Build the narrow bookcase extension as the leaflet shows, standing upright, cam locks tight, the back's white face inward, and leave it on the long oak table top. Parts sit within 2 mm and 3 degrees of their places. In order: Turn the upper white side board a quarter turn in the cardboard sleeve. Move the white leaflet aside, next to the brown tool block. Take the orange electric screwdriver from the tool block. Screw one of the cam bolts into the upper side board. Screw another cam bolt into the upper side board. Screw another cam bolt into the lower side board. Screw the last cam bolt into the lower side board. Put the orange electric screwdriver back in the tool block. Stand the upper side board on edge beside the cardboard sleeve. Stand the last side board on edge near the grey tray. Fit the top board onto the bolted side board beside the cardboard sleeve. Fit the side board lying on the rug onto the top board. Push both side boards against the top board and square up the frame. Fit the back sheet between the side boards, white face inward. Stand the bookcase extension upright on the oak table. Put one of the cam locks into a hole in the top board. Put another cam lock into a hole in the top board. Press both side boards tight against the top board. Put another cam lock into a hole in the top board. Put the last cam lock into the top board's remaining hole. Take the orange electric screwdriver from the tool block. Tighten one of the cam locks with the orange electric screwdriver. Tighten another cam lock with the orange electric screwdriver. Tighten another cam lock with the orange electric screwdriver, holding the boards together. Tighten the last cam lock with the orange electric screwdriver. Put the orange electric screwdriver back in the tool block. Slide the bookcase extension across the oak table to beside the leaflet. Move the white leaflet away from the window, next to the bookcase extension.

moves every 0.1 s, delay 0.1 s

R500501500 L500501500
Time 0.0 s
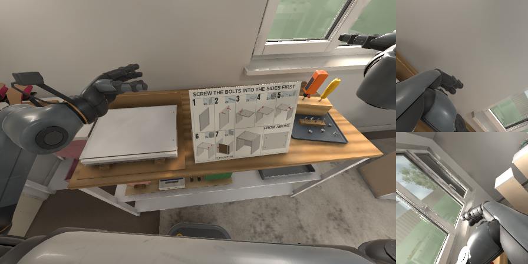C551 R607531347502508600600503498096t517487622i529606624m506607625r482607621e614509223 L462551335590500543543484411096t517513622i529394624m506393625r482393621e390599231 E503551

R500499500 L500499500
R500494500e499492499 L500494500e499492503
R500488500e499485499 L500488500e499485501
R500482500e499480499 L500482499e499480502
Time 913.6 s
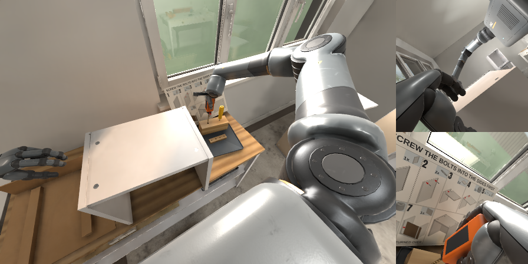C551 R519635411501600505502495600034t503519621i525567625m506573626r486561621e571540333 L393601295565572525432569475062t517493624i527414625m506414624r487460567e377556206 E471551

R500519499
R500520500
R501521500
R500520500
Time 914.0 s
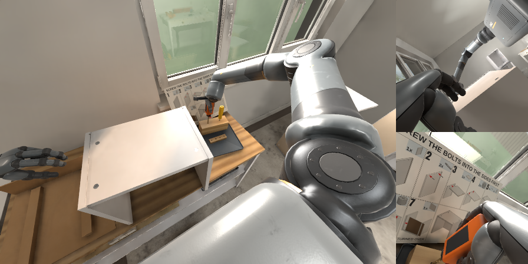C551 R519643411501600504501496600034t503519621i525566625m506573626r486561621e569544334 L393601295565572525432569475062t517493624i527414625m506414624r487460567e377556206 E471551

R500519499
R501519500t507524495i499486495m500488496
R501513501t502508499i500495499m500496499
R501508501t500499500i500501500m500501500r500501500
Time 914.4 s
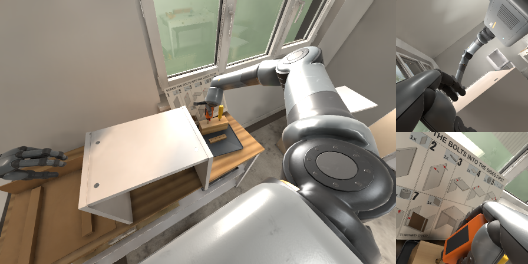C551 R519650411501600505502495600034t503519621i525566625m506573626r486561621e566548336 L393601295565572525432569475062t517493624i527414625m506414624r487460567e377556207 E471551

Rt500499500i500501500r500502500
Rt500499500i500502500m500502500r500503500
Rt500499500i500502500m500503500r500503500
Rt503496501i501507500m500505500r499507500
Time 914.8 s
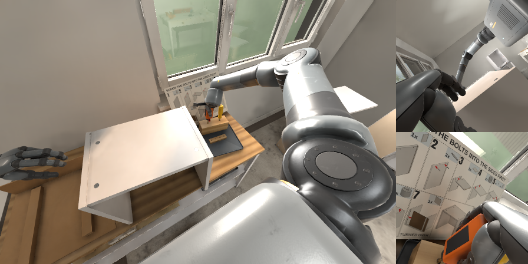C551 R519650411501600505501495600039t502516621i525568625m506574626r486563621e566548336 L393601295565572525432569475062t517493624i527414625m506414624r487460567e377556207 E471551

Rt508492502i501513500m500509499r499514500
Rt509487502i502517500m500512499r498520500
Rt511487501i501513500
Rt513489500m500505499r499512500
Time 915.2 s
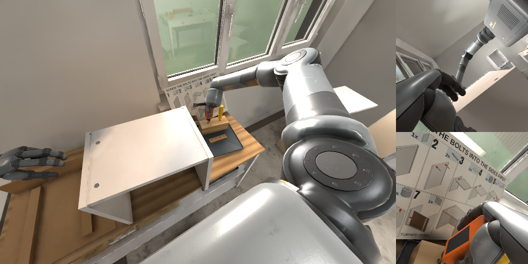C551 R519651411501600505501495600057t509508623i527580625m506583625r485576621e566548336 L393601295565572525432569475062t517493624i527414625m506414624r487460567e377556207 E471551

Rt512494500
Rt509498500
Rt504501501
Rt502503501
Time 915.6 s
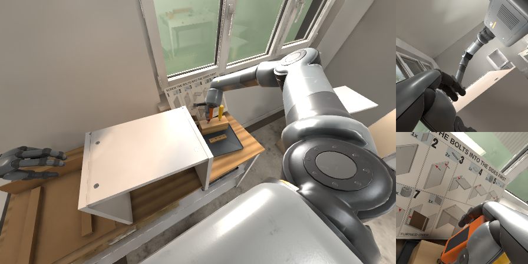C551 R519651411501600505501495600073t523498623i527587625m506588625r484588621e566548336 L393601295565572525432569475062t517493624i527414625m506414624r487460567e377556206 E471551

R501503500500501501500t501503501
Rt500504500
Rt499504500
Rt497504500
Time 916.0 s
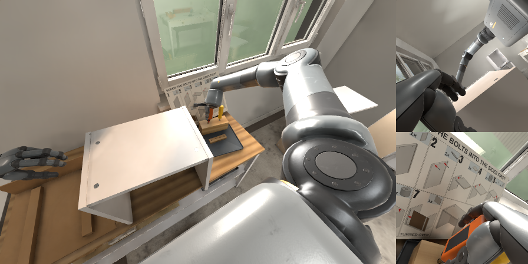C551 R519651411501600505502495600070t525501624i527587625m506588625r484588621e566549336 L393601295565572525432569475062t517493624i527414625m506414624r487460567e377556206 E471551

R501501501t496503500
R501494501t495502500
R501485501t494502500
R500475500t494501500
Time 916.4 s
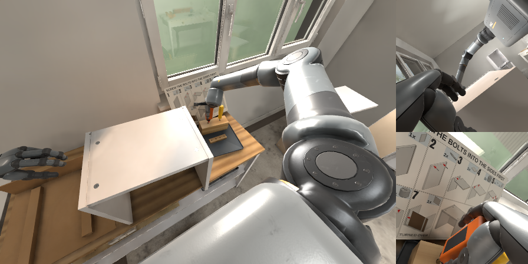C551 R519649411501600505502495600067t520504624i527587625m506588625r484588621e567548335 L393601295565572525432569475062t517493624i527414625m506414624r487460567e377556206 E471551

R500469499t497501500e511479494
R499465499e512479493
R500465499t501500500e513481492
R501465499e512482492
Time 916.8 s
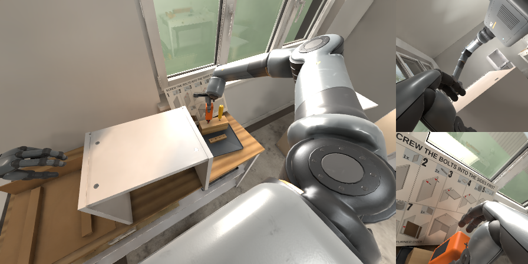C551 R519635411500600505503495600066t516505624i527587625m506588625r484588621e571541333 L393601295565572525432569475062t517493624i527414625m506414624r487460567e377556206 E471551

R502466497499501499500
R506472490500506500500
R509479483500512500500
R511487480500514500500
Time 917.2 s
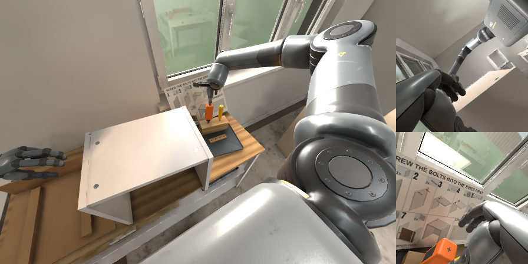C551 R521621408501600505509495599066t517505624i527587625m506588625r484588621e577534329 L393601295565572525432569475062t517493624i527414625m506414624r487460567e377556206 E471551

R510493482500513500500
R508497486499510499500
R506499491499507499500
R503500495
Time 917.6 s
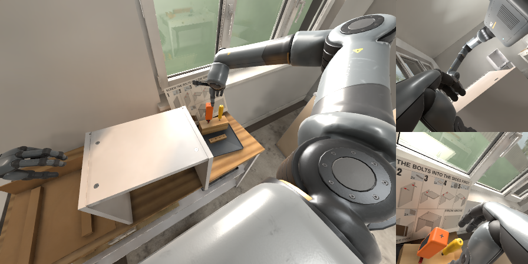C551 R525618401502600504526495596066t517505624i527587625m506588625r484588621e580531326 L393601295565572525432569475062t517493624i527414625m506414624r487460567e377556206 E471551

R501500498500501500500
hold
hold
hold
hold
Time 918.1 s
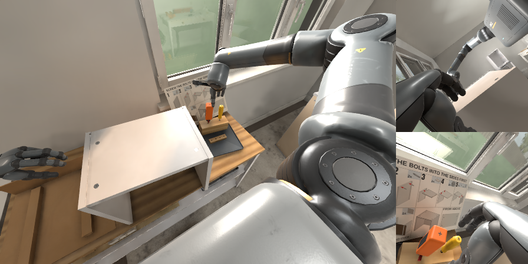C551 R525617400502600504528495596066t517505624i527587625m506588625r484588621e581530326 L393601295565572525432569475062t517493624i527414625m506414624r487460567e377556206 E471551

R499502501
R499503501
hold
hold
hold
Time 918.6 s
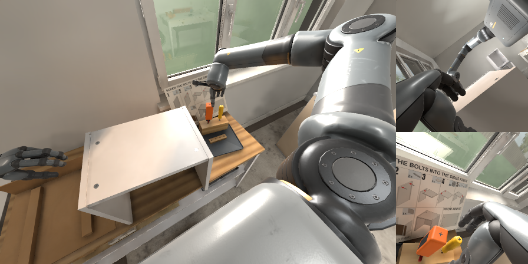C551 R525618400502600504528495596066t517505624i527587625m506588625r484588621e580531326 L393601295565572525432569475062t517493624i527414625m506414624r487460567e377556206 E471551

B496500500
B485500500
R501500498 B470500500
B456500500
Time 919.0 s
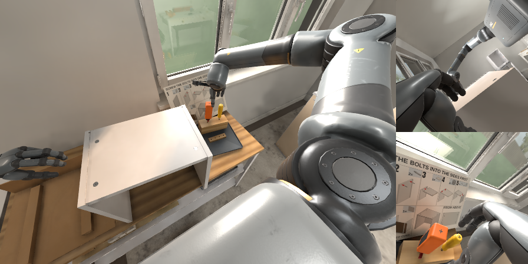C551 R525619399502600504528496596066t517505624i527587625m506588625r484588621e581530326 L394601294565572524433569475062t517493624i527414625m506414624r487460567e377556206 E471551

B448500500
B445500500
B448500500
B457500500
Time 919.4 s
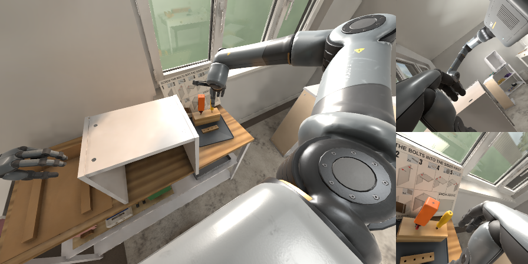C551 R525617400502600505528495596066t517505624i527587625m506588625r484588621e578531330 L393600295564572525432569475062t517493624i527414625m506414624r487460567e375556210 E471551

B470500500
B486500500
hold
hold
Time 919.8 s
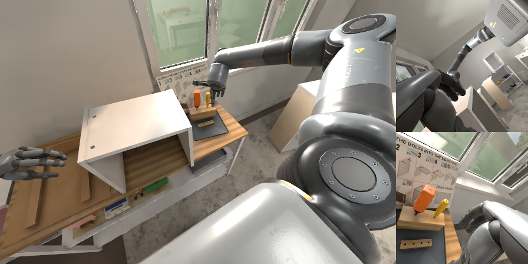C551 R525617400502600505528495596066t517505624i527587625m506588625r484588621e580531327 L393600295564572525432569475062t517493624i527414625m506414624r487460567e376556207 E471551

B499500500 E505499
E526497
E555494
E579492
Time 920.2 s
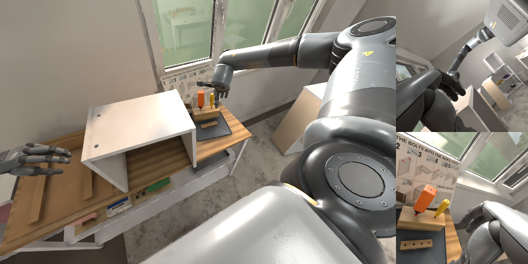C551 R535618398502600504533495594066t517505624i527587625m506588625r484588621e586531321 L397601301566572521431569479062t517493624i527414625m506414624r487460567e376556213 E474551

E583492
E563494
hold
hold
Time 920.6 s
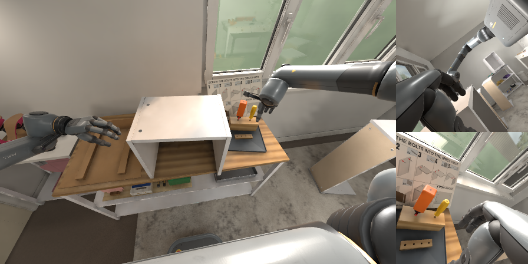C549 R585619379503600503561495579066t517505624i527587625m506588625r484588621e610531290 L424602330569572500428569501062t517493624i527414625m506414624r487460567e377557252 E492549

hold
hold
hold
hold
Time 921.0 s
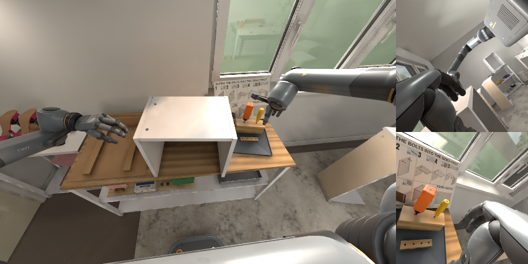C549 R590619377504600503563495577066t517505624i527587625m506588625r484588621e612531287 L427602332569572498428569504062t517493624i527414625m506414624r487460567e377557257 E494549

R499501499m500499500 L499501499
R496500491502502501500t500502500r500499500 L496501491
R493499483504504502500t500506500i500497500m500498500r500498500 L492501484500499500500
R489498473505507503500t500501500i500500499m500499500 L492504481498494498500
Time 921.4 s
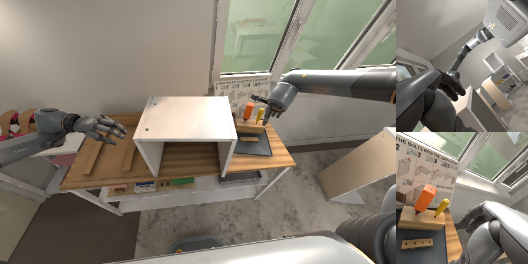C549 R589619374503600505565494576065t517506624i527587625m506587625r484588621e612531286 L426602329569572498428569503062t517493624i527414625m506414624r487460567e377556255 E494549

R484497464506509503500t500508500i500496500m500497500r500496500 L494508483496490496500
R481498458508511504500t500501500i500499500m500498500r500498500 L497510489494487495500
R478500456509512505500t500505500i500496500r500497500 L500511495494485495500
R476505456509513506500t501510499i499493500m500496500 L503512498494484494500
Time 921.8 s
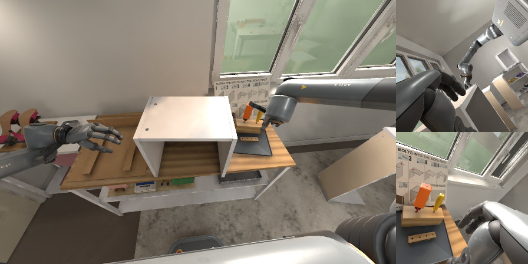C549 R581617359498599516575491565057t517511624i527584625m506585625r484585621e616530280 L424605324573568504433573487062t517493624i527414625m506414624r487460567e375553247 E494549

R475509459510513506500t500501500i500499500m500499500r500498500 L504512499493484494500
R473513463510513505500t500497500i500501500m500498500 L504512499493484494500
R472515465510514505500i500502500e487504525 L503512499494483494500
R471517468510514506500 L503512499493483495500
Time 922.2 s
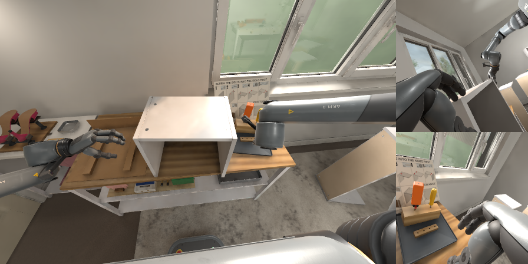C549 R569621342495595532587489547053t517513624i527582625m506583625r484583621e616532280 L426609324576562516445576465062t517493624i527414625m506414624r487460567e374552240 E494549

R471519470510514506500 L504512499493484494500t500499500i500501500
R471521472510514506500 L504511499494484494500m500501500
R471523473510514506500 L504511499494483495500
R470526478510513507500e457528540 L504511499493483495500
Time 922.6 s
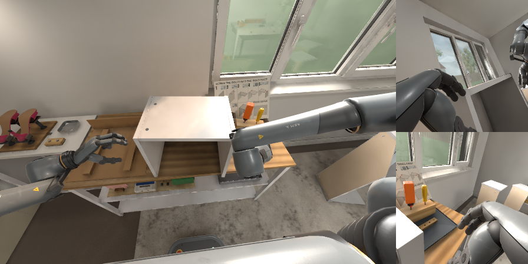C549 R557628329495588547596491527055t517511624i527582625m506582625r484583621e606539296 L427613324576558529463575446061t517492624i527415625m506414624r487460567e373549235 E494549

R470530483509513507500e446523539 L505512499493484494500t500499500
R471535491509513505500e441523534 L504512499494484494500
R472538499508511505500e445523524 L504512499494484494500
R478535506506508504500e454516515 L505511499493483495500
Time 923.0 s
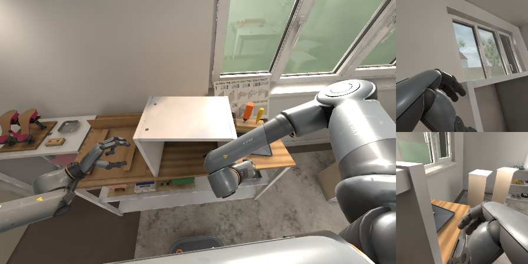C549 R544641324499580560600496507055t517511624i527582625m506582625r484583621e584551313 L429618324572555542486572432060t517492624i527415625m506415624r487460567e374548232 E494549

R485530510504506503500e468512508 L506511499493483495500
R493522512e485507503 L506511498493484494500
R499514511500501501500 L506511499493484494500
R500507507 L505511500493484495500
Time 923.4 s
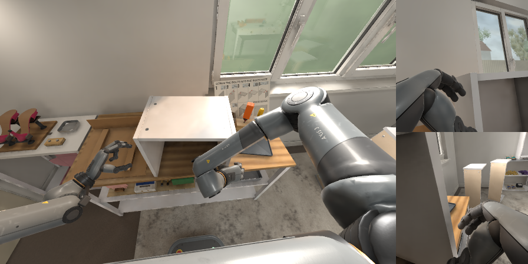C549 R539652329501576565600500499055t517511624i527582625m506582625r484583621e569559317 L431623324565554553510564424060t517492624i527415625m506415624r487460567e374548231 E494549

L505511500493484495500t500499500
L505511499493483494500i500501500m500501500
R500501500 L505511499493483494500
L505511499493484494500
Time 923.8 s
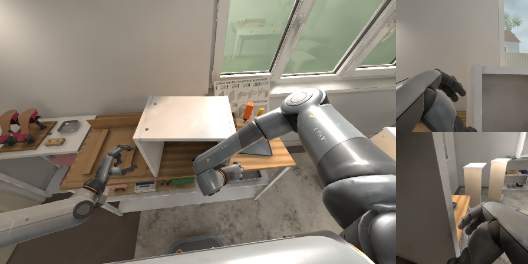C549 R539653330501577564600500499055t517511624i527582625m506582625r484583621e569559317 L433627324555554563535554423059t517491624i527415625m506415624r487460567e373551232 E494549

L505511500493484495500e501510510
L506511500493483495500e500511512
L506512500493483494500
L505512500493484494500
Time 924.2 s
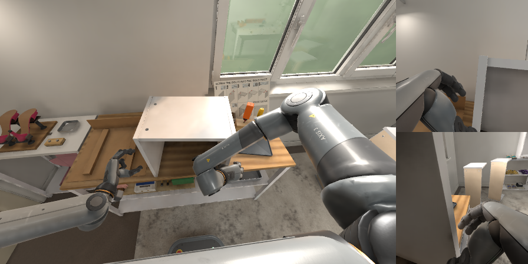C549 R539653330501577564600500499055t517511624i527582625m506582625r484583621e569559317 L435632324543557570557542430059t517491624i527416625m506415624r487460567e373557236 E494549

L505511500493484495500
L506511500493484495500t500496500i500502500m500502500r500500499
L506511501493484494500t500499500i500501500m500501500r500499500
L506511501493484494500
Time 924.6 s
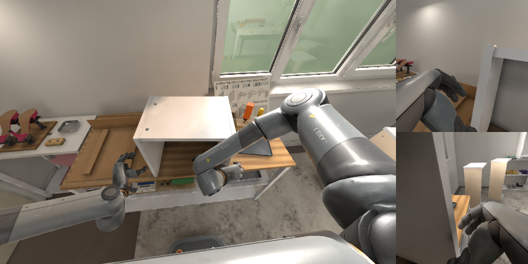C549 R539653330501577564600500499055t517511624i527582625m506582625r484583621e569559317 L437636324531561573576530443057t517489624i527417625m506416624r487460566e375566241 E494549

L506511501493484495500
L506511501493483495500e510527510
L507510501494484494500r500501500e514541491
L507510501494484494500e519552475
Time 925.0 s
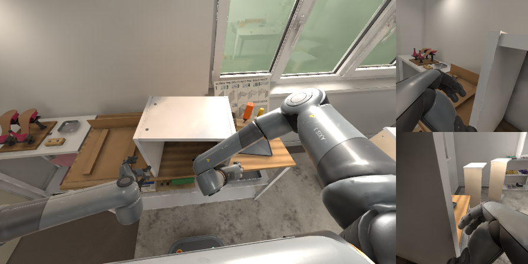C549 R539654330501577564600500499055t517511624i527582625m506582625r484583621e569559317 L439641325518567572590517461056t517490624i527417625m506417624r487459567e379578247 E494549

L504511501494483495500t500499500e525551476
L504511502494484495500i500501500m500501500e527543485
L505512503494485494500e527535494
L505514506494485495500e528531501
